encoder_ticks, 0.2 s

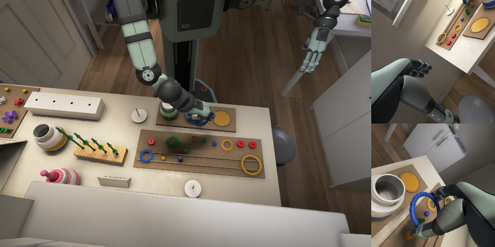R joints 138 6 4 100 -34 -25 -62, 498 -79 873, 2 1 -100, 21 98 1, 67, tips 13 -1 105, 19 81 107, 5 77 105, -8 36 47. L joints 162 88 52 121 80 -16 -81, 397 351 959, 1 0 -100, -87 49 -1, 81, tips 12 15 101, 17 -94 101, 4 -95 103, -10 -95 100. Torso joints 619. Base. Camera 817 -226 1478, -45 14 -88, 25 97 2
3614,2112,2089,3189,1663,1767,1343,67,13,-1,105,19,81,107,5,77,105,-8,36,47,3891,3050,2642,3423,2961,1871,1130,81,12,15,101,17,-94,101,4,-95,103,-10,-95,100,619,0,0,2048

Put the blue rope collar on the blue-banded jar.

3684,2113,2092,3317,1674,1801,1304,52,13,6,105,19,81,107,5,70,105,-8,36,47,3891,3050,2642,3423,2960,1872,1130,81,12,16,101,17,-93,101,4,-95,103,-10,-95,100,619,0,0,2048
